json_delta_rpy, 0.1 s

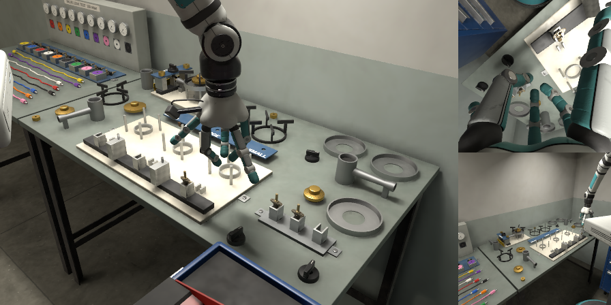R 545 -103 145, 3 2 -100, 91 42 4, 20, tips 0 -18 147, 113 -37 129, 11 15 147, -11 15 147, -112 -36 130. Base. Camera 258 -774 589, 35 78 -51, 91 -41 0

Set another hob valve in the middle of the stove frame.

{"arm": {"position": {"x": 19.2, "y": -19.3, "z": -0.5}, "rotation": {"roll": -0.4, "pitch": 0.8, "yaw": 0.0}}}
